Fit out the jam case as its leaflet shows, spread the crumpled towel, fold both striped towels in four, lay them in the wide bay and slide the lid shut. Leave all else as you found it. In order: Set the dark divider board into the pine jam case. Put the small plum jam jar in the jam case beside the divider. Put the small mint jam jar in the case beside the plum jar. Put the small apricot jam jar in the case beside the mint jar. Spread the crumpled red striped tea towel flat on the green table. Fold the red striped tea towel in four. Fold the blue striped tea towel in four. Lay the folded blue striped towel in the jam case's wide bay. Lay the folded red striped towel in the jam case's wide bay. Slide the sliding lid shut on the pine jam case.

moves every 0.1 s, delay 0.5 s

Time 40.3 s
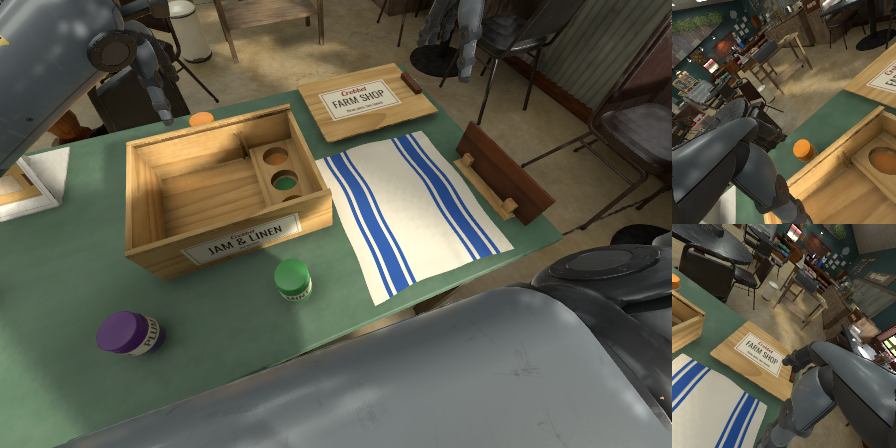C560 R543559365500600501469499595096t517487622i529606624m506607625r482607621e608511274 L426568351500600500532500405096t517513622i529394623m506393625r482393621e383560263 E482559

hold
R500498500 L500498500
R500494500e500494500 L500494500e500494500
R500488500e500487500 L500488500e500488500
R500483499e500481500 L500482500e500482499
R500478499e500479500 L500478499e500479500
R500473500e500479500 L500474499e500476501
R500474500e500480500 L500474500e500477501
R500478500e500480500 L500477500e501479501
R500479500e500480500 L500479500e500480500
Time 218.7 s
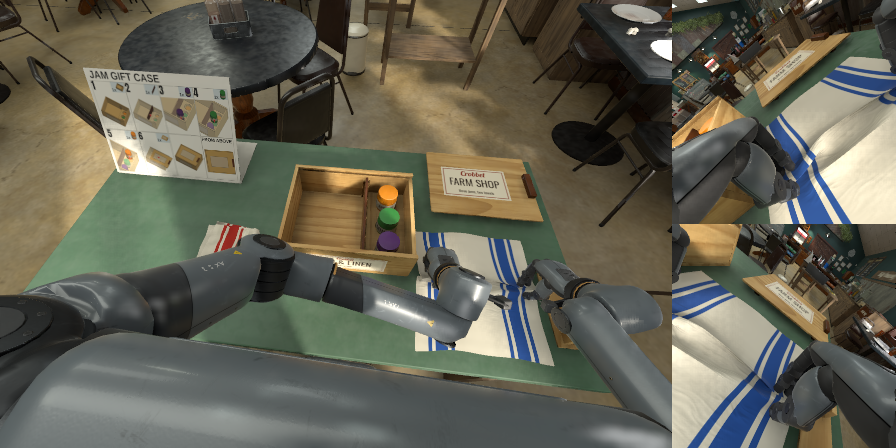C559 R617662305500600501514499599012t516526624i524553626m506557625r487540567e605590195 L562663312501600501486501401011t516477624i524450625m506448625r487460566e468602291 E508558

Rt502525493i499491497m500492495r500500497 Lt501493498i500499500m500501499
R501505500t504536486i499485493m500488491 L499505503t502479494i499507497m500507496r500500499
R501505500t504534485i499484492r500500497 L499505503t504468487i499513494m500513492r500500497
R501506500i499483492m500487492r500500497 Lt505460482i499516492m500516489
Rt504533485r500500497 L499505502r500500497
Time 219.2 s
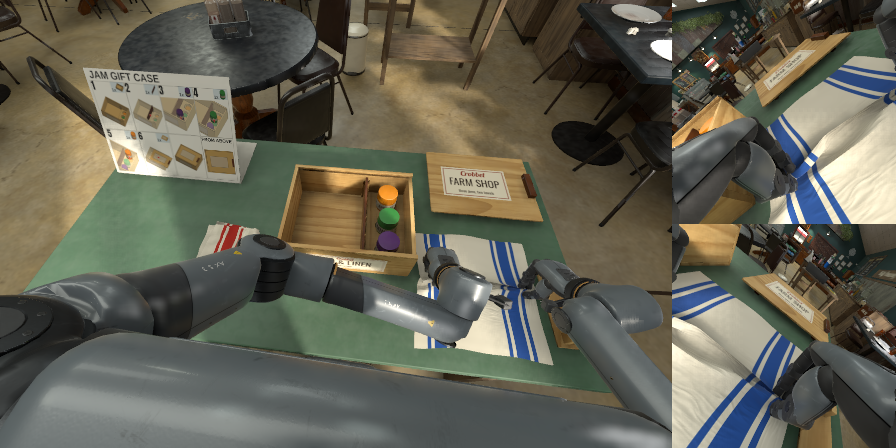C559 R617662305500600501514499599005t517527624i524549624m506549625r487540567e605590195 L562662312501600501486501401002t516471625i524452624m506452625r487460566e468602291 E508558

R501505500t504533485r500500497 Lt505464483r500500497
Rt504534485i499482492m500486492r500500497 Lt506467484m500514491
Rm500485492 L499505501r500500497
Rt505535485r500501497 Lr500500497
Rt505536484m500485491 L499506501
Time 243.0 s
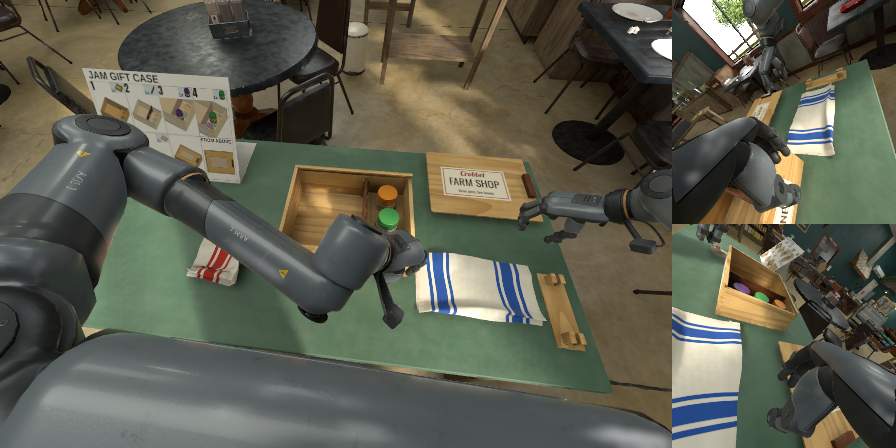C559 R615633328500600500427500568040t517518623i526575624m506575624r487540566e624569228 L526621296500600500415499447041t517482624i526424625m506424625r487460567e419565314 E508558

Le508519476
hold
hold
R500500500
R496503497500498500500t500495500i501505500m500505500 L505503500500501500500t500505500i500495500m500495500
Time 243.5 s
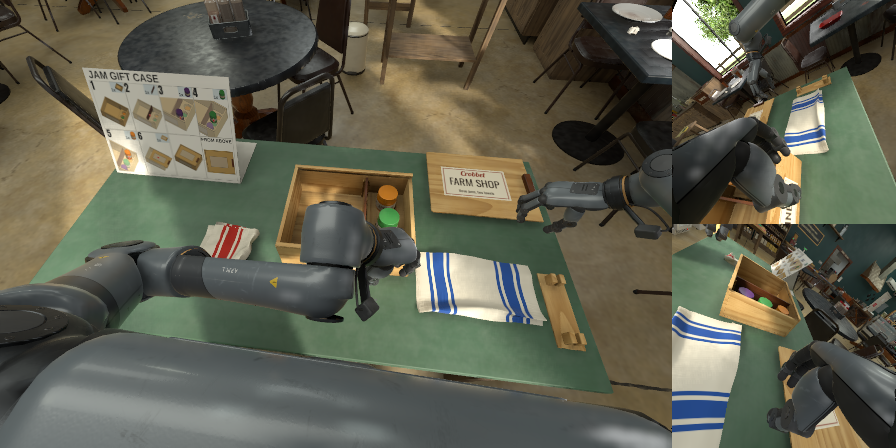C559 R615631333500600500420499560040t517518623i526575624m506575624r487540566e623572234 L521618296500600499409499458041t517482624i526424625m506424625r487460567e416604285 E508558

R486508492500493500500t500490500i501510500m500510500 L516508499500504500500t500510500i501491500m500490500
R473514486500487500500 L530513498500508500500m500491500
R462520480501481501500 L544519498500511499500
R455524476501477501500 L554524498500514499500i500498500
R452527474500474501500 L560527497500516499500
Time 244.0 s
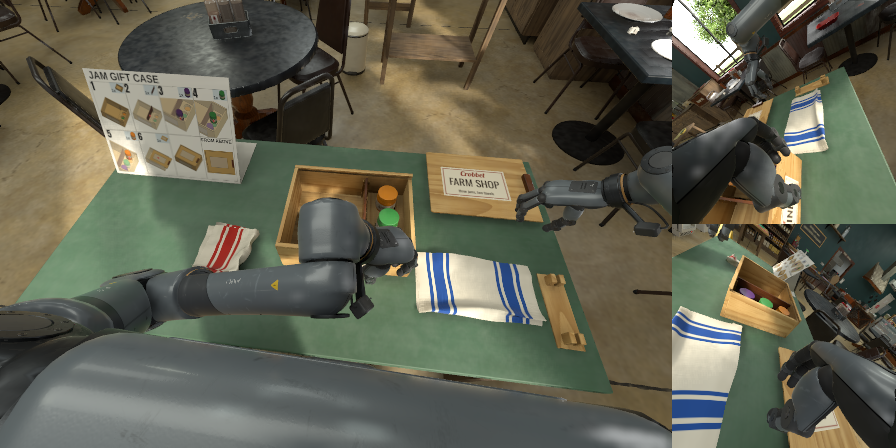C559 R615631333500600500419500559040t517518623i526575624m506575624r487540566e623572235 L520618296499600499409499459041t517482624i526424625m506424625r487460567e418609279 E508558

R458530478500478501500 L563528497501516499500
R473534486500487501500 L564529497501516499500
R488533493 L564529497500517499500
R496528498500499500500e495510504 L564530497500517499500
R499520499 L555532497500514499500e549478510
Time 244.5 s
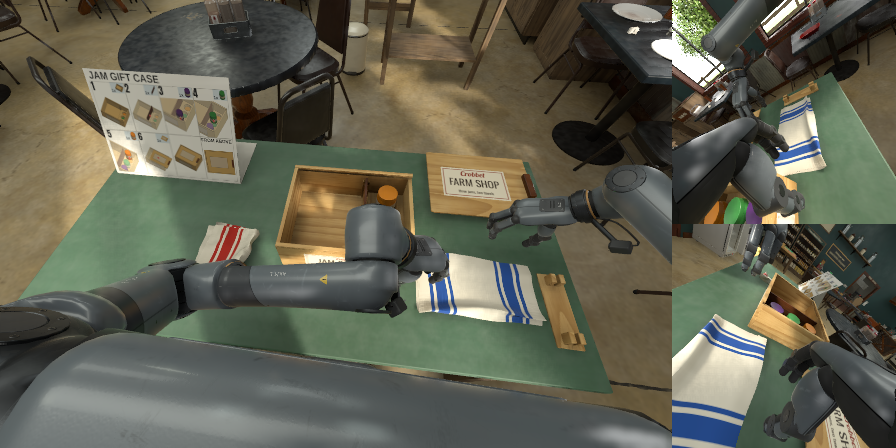C559 R599640325499600501406499535059t517509623i527585624m506585624r487540566e622576233 L538627295499600499403499474060t517491624i527416625m506415625r487460567e432609285 E508558

R500509500 L536536498500509498500e533475514
L517536501500505498500e518479513
R499499500 L505530501e509487508
L500521500500500499500e504494504
L499510500e501498502
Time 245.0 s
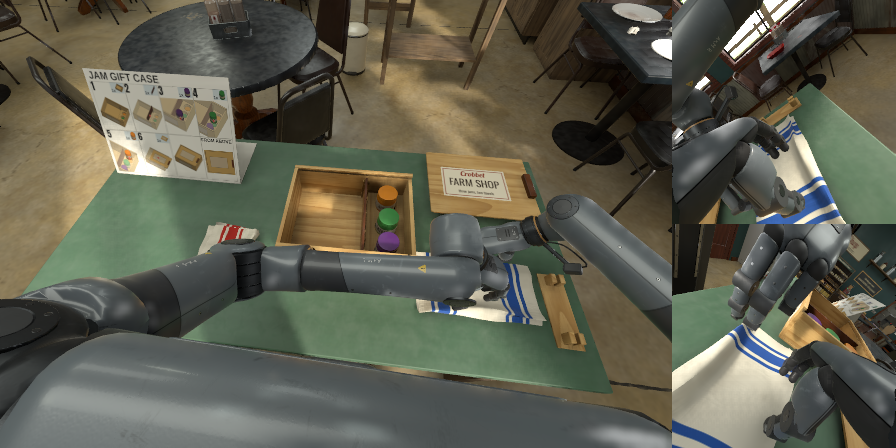C559 R586656318498600501401498514060t517508623i527585624m506585624r487540566e618584234 L572642294499600500400499505060t517492624i527415625m506415625r487460567e461604291 E508558

hold
L500500501
hold
R499501500 L499502500
R500505500 L500505500
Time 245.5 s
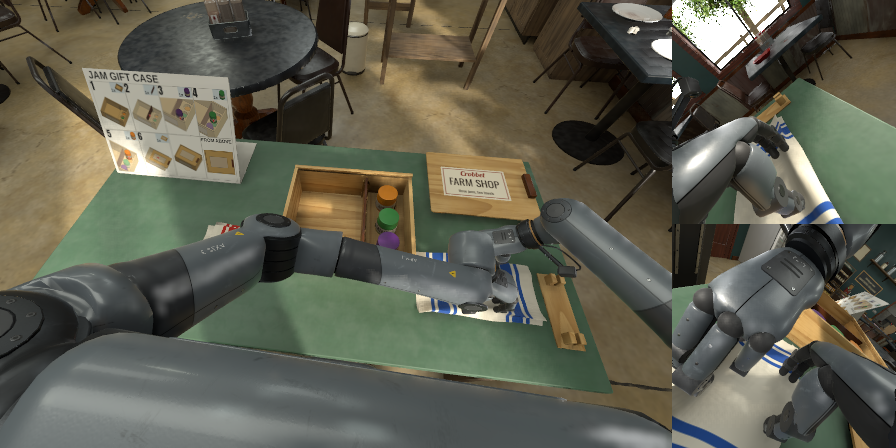C559 R587659318499600501401499514060t517508623i527585624m506585624r487540566e618584234 L583658293500600500401500514060t517492624i527415625m506415625r487460567e472594296 E508558

R500509500 L500509500
R500510500 L500510500
R500508500 L500509500
R499506500 L500506500
L499507500
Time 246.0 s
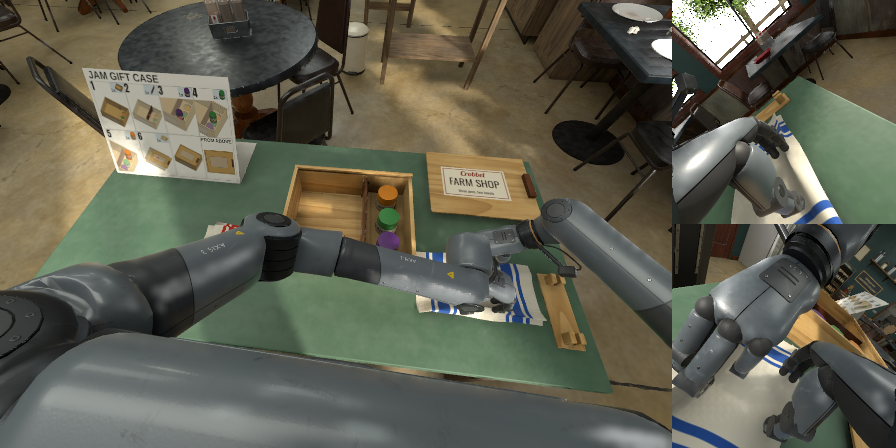C559 R587659318499600501401499514060t517508623i527585624m506585624r487540566e617584234 L583659293500600500401500514060t517492624i527415625m506415625r487460567e471594297 E508558

R501505500 L499506500
hold
R501504500t500502501 Li500499500
hold
Rt499502501i500501501 Lt501499500
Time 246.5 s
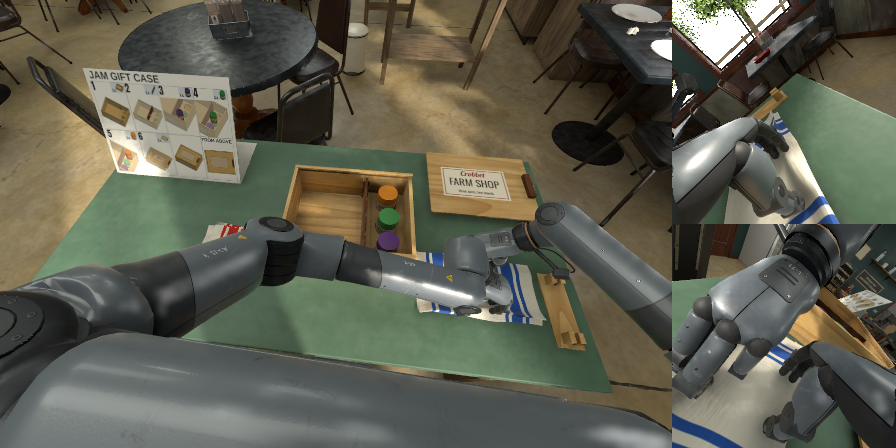C559 R587662319499600501401499514061t517507623i527585624m506585624r487540566e617586236 L583663294501600500401501514060t517492624i527416625m506415624r487460567e473595296 E508558

hold
Rt499503500 Lm500499501
R501505500499500500500t499501500 L500505500
R501505500499500499500t500506500i500498500m500497500r500500499
Rt500512499i500494499m500494499r500500497
Rt501515499i499492499m500492499
Rt501511499m500493499r500500497
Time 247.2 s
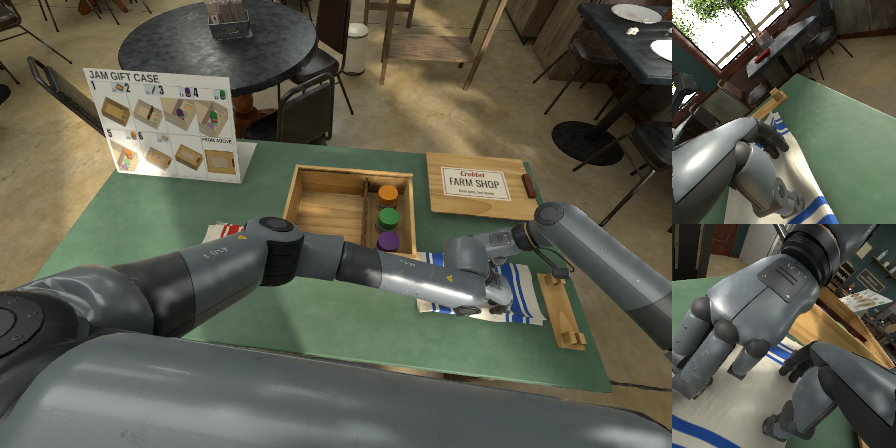C559 R587662319500600501401500514060t517508624i527585625m506585624r487540566e617586236 L583663294501600500401501514060t516492623i527415625m506415624r487460567e473595296 E508558

R500504499i499494500m500495500r500500497
R500504499t500503500i500495500m500496501 Lt501498500
Rt500501500r500500497
Rt499500500r500501498 Lm500499501
Rt500510499i499493500m500494499 Lt500494500i500505500m500505500
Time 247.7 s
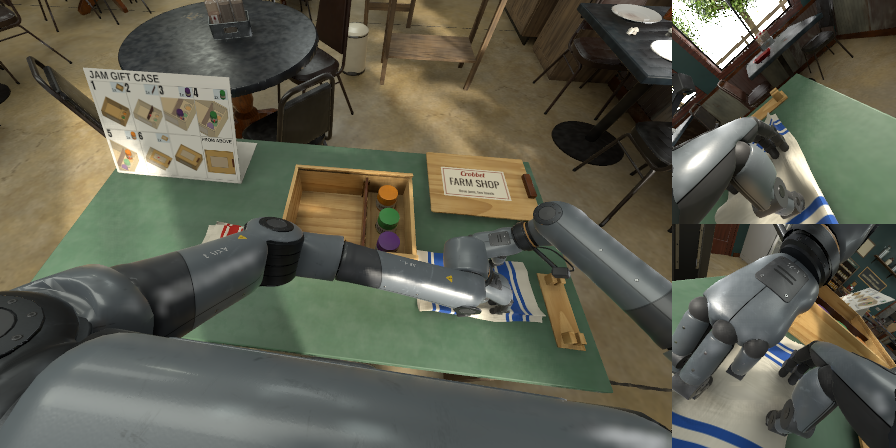C559 R587662319501600500401501514046t517517623i527580624m506579624r487540564e617586236 L583663294501600500401501514060t517492623i527415625m506415624r487460567e473595295 E508558

Rt501522495i499487498m500489497r500501500
R501505500t503532490i499482496m500484495r500501499
R501505500t503528490i499483496m500485495r500501498 Lt501495500i500505500m500505500
Ri499486497m500489497 Lt501495500i500505500m500505500
Rt501511496i499488497m500492498r500501498
R501504500t501512496i499487497m500493499 Lt501495500i500505500m500504500
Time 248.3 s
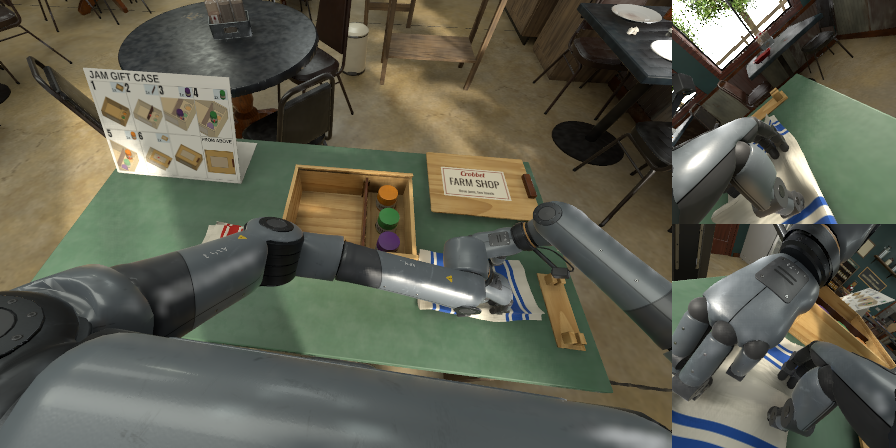C559 R587662319501600500401501514034t517523623i526574624m506572624r487541560e617586236 L583663294501600500401501514057t516490623i527417625m506417624r487460567e473595296 E508558

R501505500t501513495i499487496m500492498 Li500505500m500504500
Rt501515494i499486496m500491497 Lt501496500m500504500
Rt502516493i499484495m500490496 L499505501t501496500i500505500m500504500
R502505500 Lt501495500m500504500
Rt502517492i499484495m500490496 Li500505500m500504500
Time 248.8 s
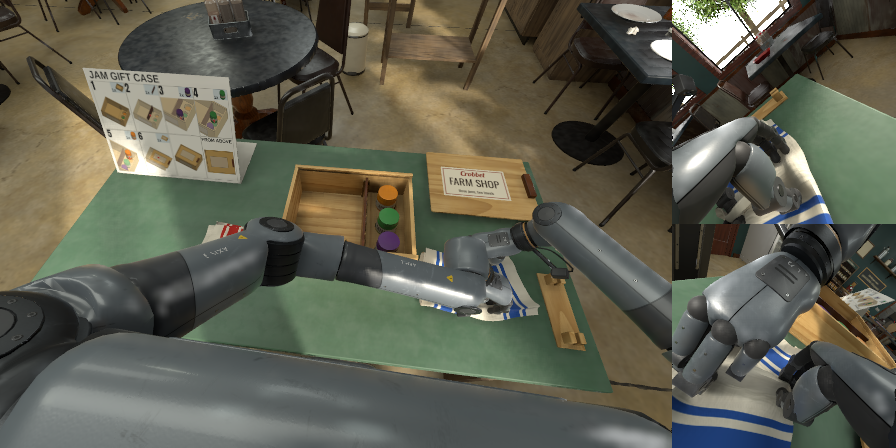C559 R587662319500600500401500514000t519545618i525562623m506557620r487542557e617586236 L584663293501600500401501514048t515486623i526421625m506423624r487460567e473595295 E508558

Ri499483494m500489495 L499506501t501495500i500505500m500504500
Rt502518491 Lm500504500
R502505500t502519491m500489495 Lt501495500i500505500m500504500
Ri499483494 L499505501i500505500m500504500
Lt501495500i500505500m500504500
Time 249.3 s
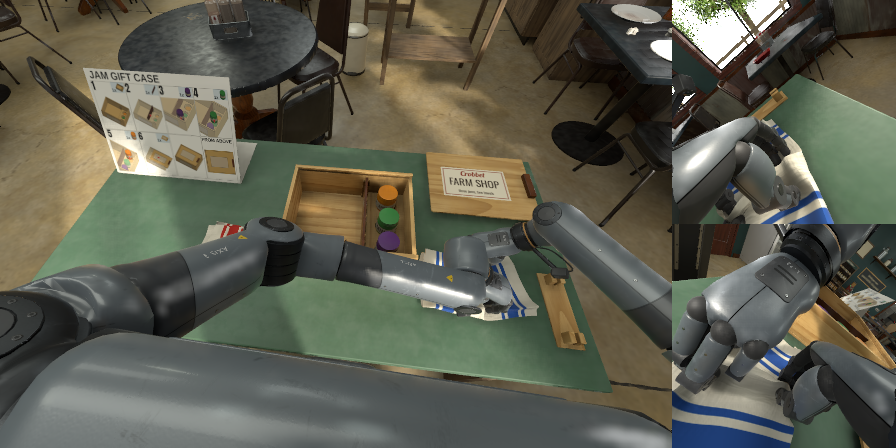C559 R587662319500600500401500514000t519545619i525561624m506555622r486543557e617586236 L584663294501600500401501514039t515482623i526425625m506429624r487460567e473595296 E508558

Rt502520491i499482494m500489495 Lt501495500i499505500m500504500
Rm500488494 L499506501t501495500i499506500m500504500
R502505500 Lt501495500m500504500
Rt502521490i498481493m500487494 Lt501495500i499506500m500505500
Rt502522489 Lt501495500i499507500m500505500
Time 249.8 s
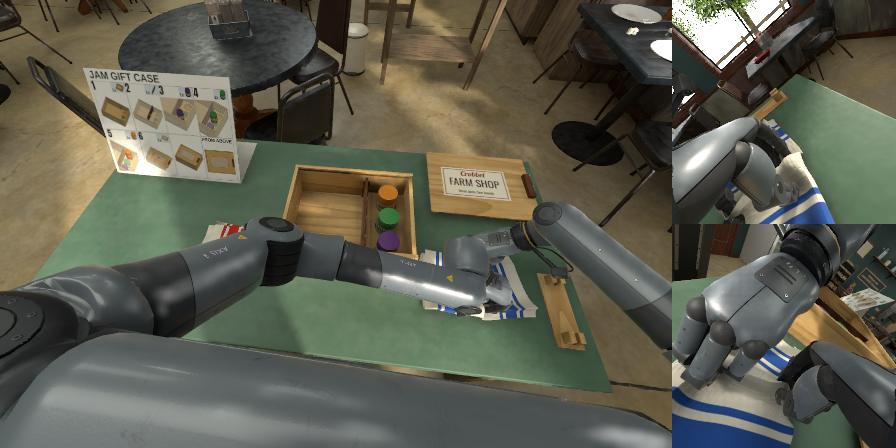C559 R587662319500600500401500514000t519545619i525560624m506554622r486543557e617586236 L583662293501600500401501514030t515478623i526430625m506435624r487460567e473595296 E508558

R502505500 Lt501494500m500505500
Ri498480492m500487493 L498505502t501494500i500501499m500505500
Lt501494500m500505500
Lt501494500m500505500
L499506501t501493500m500505500
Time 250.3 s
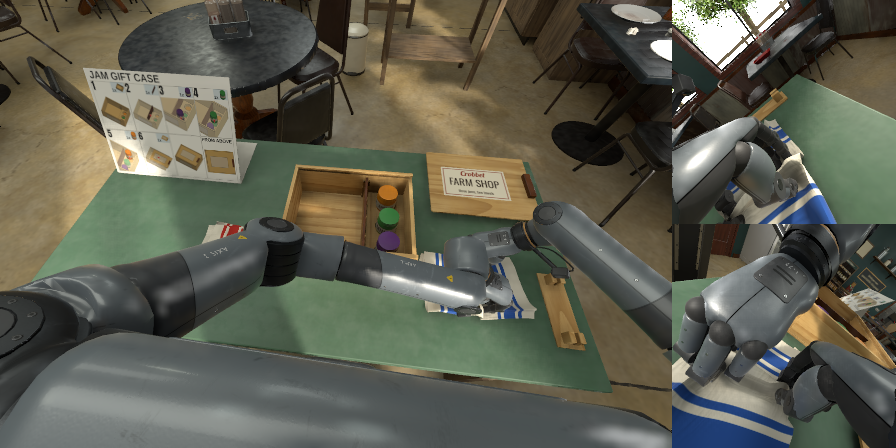C559 R587662319500600500401500514000t519545620i525560625m506554623r486543557e617586236 L584662293501600500401501514019t516473624i525435625m506441624r487460567e473595296 E508558

Lt501493499m500506499
R502505500 Lt502490497i500503499m500504498r500500499
L500505501t503478492i499510498m500509495r500500497
L500505501t505468485i499515495m500514491
Lt505466484i499515495m500516491r500500497
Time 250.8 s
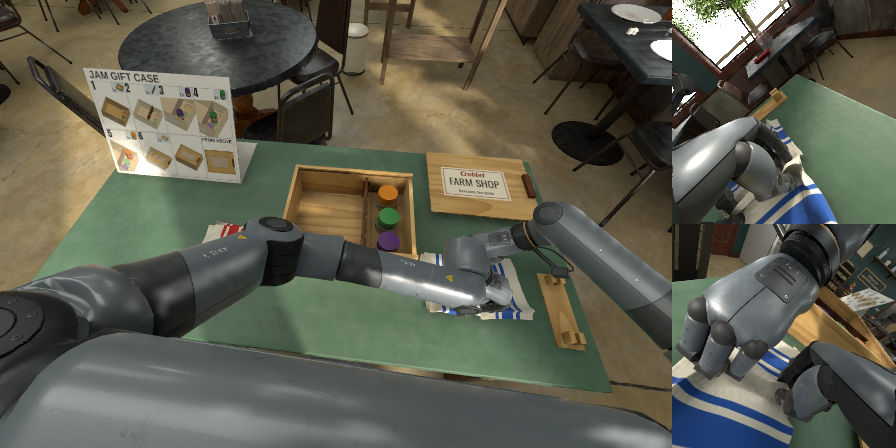C559 R587662319500600500401500514000t518544620i525559625m506553623r486543557e617586236 L583662294501600500401501514010t516468624i525437624m506447625r487460567e473595296 E508558

L499505501r500500497
Lr500500497
Lr500500497
Lr500500497
hold
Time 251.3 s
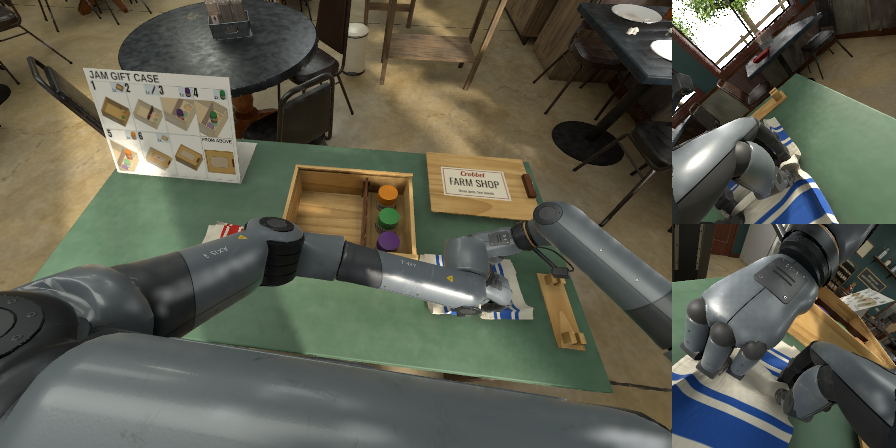C559 R587662319500600500401500514000t518544620i525559625m506553623r486543557e617586236 L583663294500600500401500514000t516463623i524443623m506449624r487460564e473595296 E508558

L500506501i499512495r500499497
hold
L499505501
Lr500499499
L500505501m500517490
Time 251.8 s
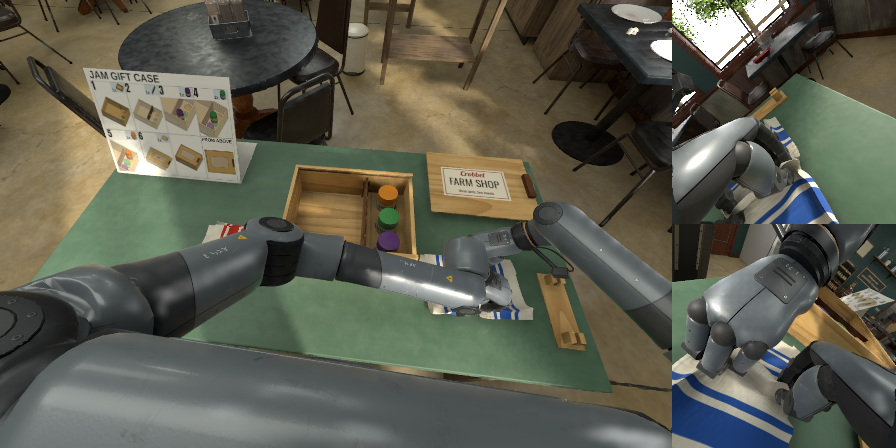C559 R587662319500600500401500514000t518544620i525559625m506553623r486543557e617586236 L583663294501600500401501514000t515462623i524443623m506449624r487460560e473595296 E508558

Lr500499499
Lr500499499
hold
hold
hold
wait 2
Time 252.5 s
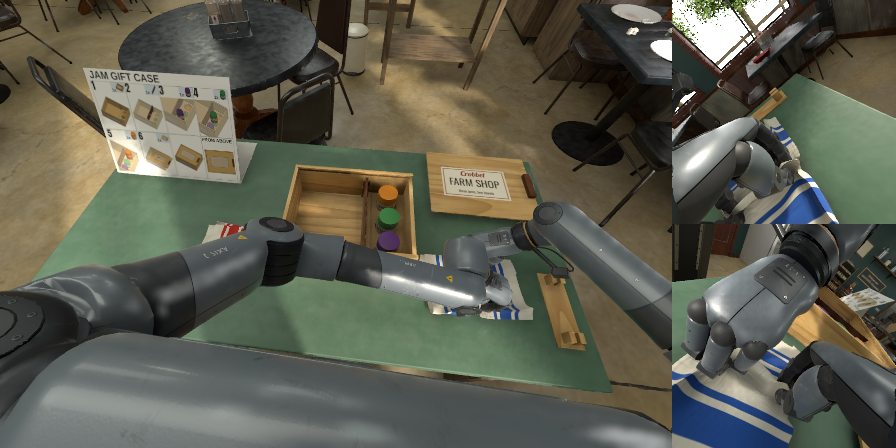C559 R587662319500600500401500514000t518544620i525559625m506553623r486543557e617586236 L583663294501600500401501514000t515462623i524443623m506449624r486458556e473595296 E508558

hold
L500506501
hold
L499505501
R502506500
hold
R502505500
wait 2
R495496501 L493495503e493491512
R488485502500501500500 L485485504500501501500e484485521
R480474505500502500500t503523488m500487493 L477473505499502501500
R474466505500503500500 L471465505499502501500
R470463505500503500500 L467462506500503500500
R468466506500503500500 L465464506500504500500e464490516
R467469507500504500500 L464467508499504501500e463490512
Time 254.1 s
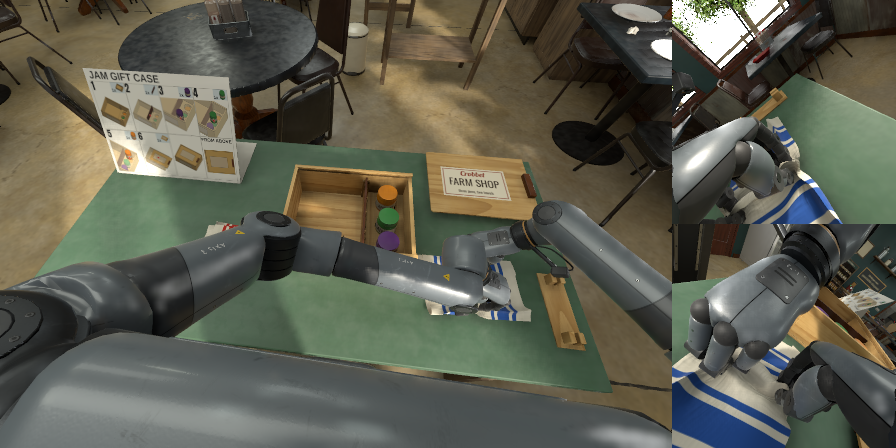C559 R584660319500600500401500514000t518544620i525559625m506553623r486543557e616586236 L581661294500600500401500514000t515462623i524444623m506449625r486457556e471594297 E508558

R466470508500504500500 L463470509499504501500
R467472507500503501500 L465472508
R470475505500503501500m500487493 L468474506500503501500
R478481504 L475480504499503501500
R486488503500501500500 L484487503
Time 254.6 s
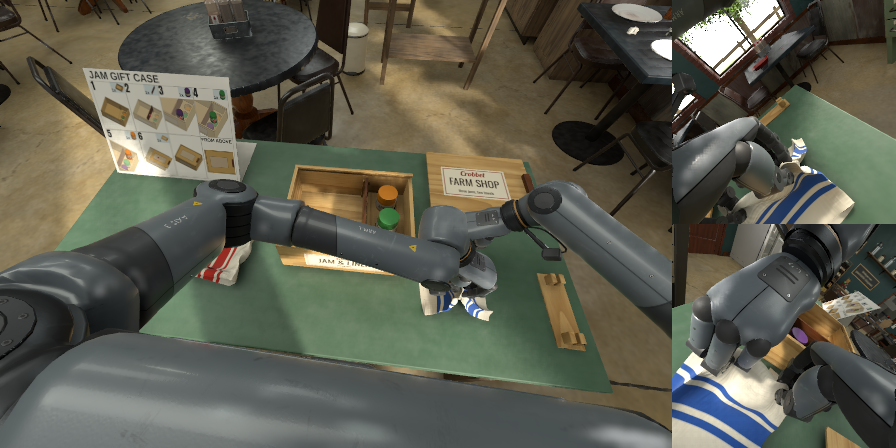C559 R570643322501600500402501520000t518544620i525559625m506553623r486543557e619582236 L565643297500600500402500519000t515462623i524444623m506449625r486457556e455587308 E508558

R493494502t503524488 L493494502
L498498501
hold
hold
hold
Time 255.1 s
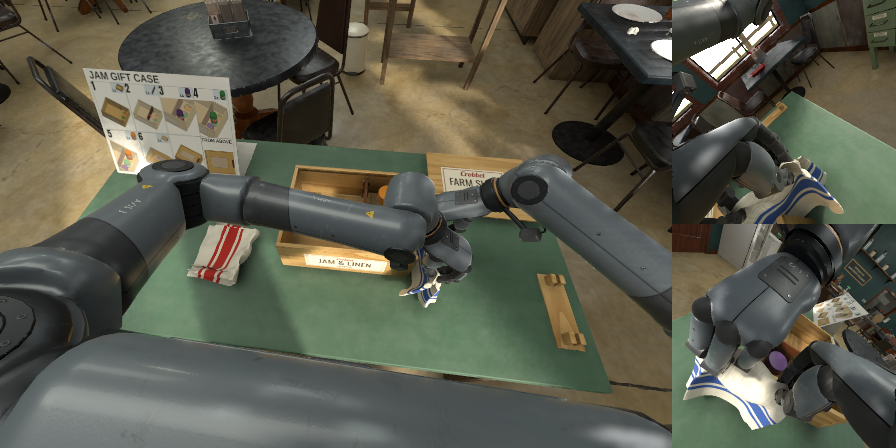C559 R555630325500600500403500525000t518544620i525559625m506553623r486543557e618582241 L549630300500600500403500524000t515462623i524444623m506449625r486457556e438581312 E508558

R502502499 L502501499
R510510497 L509510498
R519519496 L518520495
R527527494 L527528492
R532531492 L532531491
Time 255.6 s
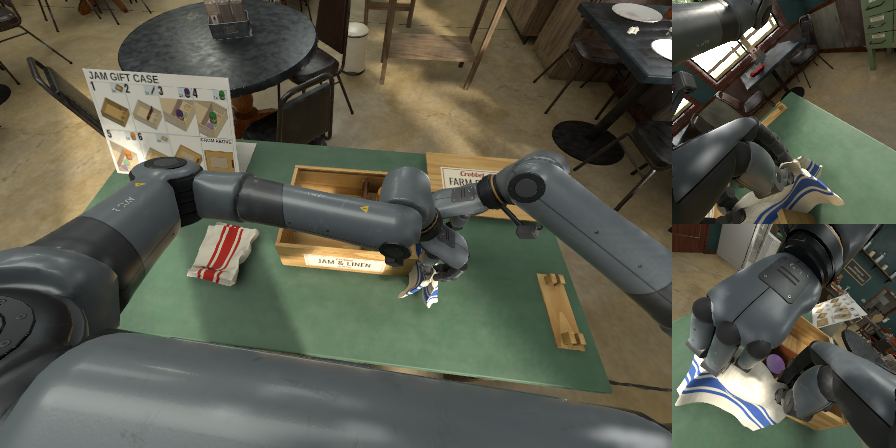C559 R554629325500600500403500525000t518544621i525559625m506553624r486543557e618582243 L547629301499600499403499525000t515462623i524444623m506449625r486457556e436580312 E508558

R535531491 L534531490
R536530491 L536529490501500499500
R537527491 L537527490
R538525491 L539526490
R540523490 L540524490e542502484
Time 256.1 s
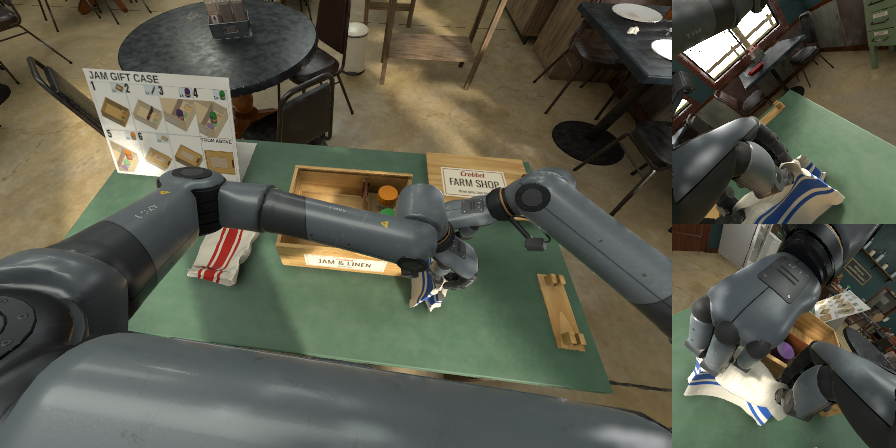C559 R563638323500600500403500525000t518544621i525559625m506553624r486543557e618582238 L556638298499600499403499525000t515462623i524444623m506449625r486457556e443584311 E508558

R538521490 L538521490e543491488
R532516492 L531516493e538486491
R523511494 L523511495e529487492
R512506497 L512505498t506467484
L504501499
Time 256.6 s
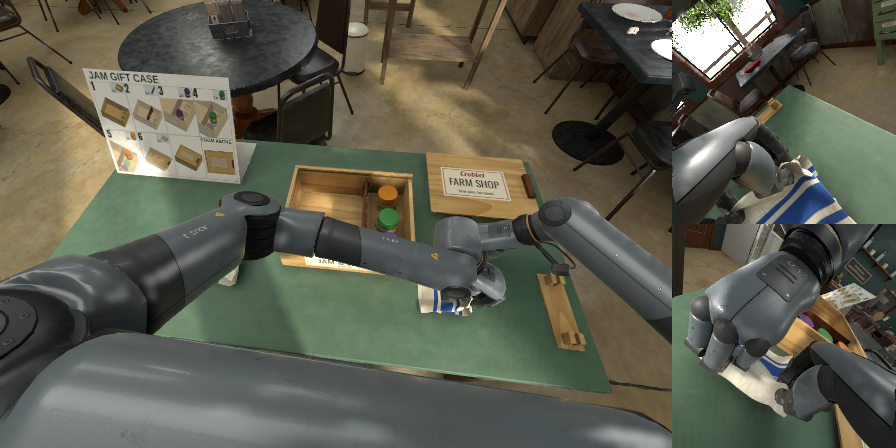C559 R583653318500600500403500525000t518544621i525559625m506553624r486543557e619582231 L576653293499600499403499525000t515462623i524444623m506449625r486457556e464590304 E508558

hold
hold
hold
hold
L500501500
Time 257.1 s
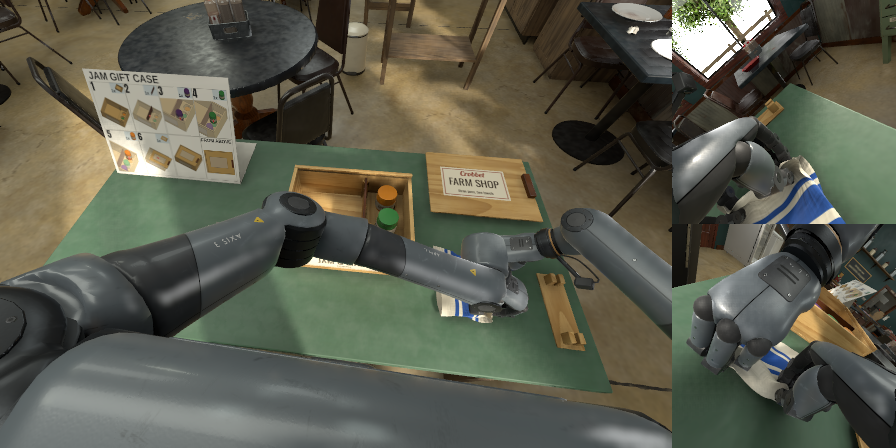C559 R595660315500600500403500525000t518544621i525559625m506553624r486543557e619582229 L588660290499600499403499525000t516462623i524444623m506449625r486457556e481585299 E508558

hold
hold
hold
Rt502520490i499483493m500489494 Lt505472487i499509497m500514492r500500501
Rt500502498i500496497m500502498r500499504 Lt503490495i500498499m500499497r500501505
Rt499482502i501511499m500517500r500499505 Lt501512500i501486501m500484499r500503507
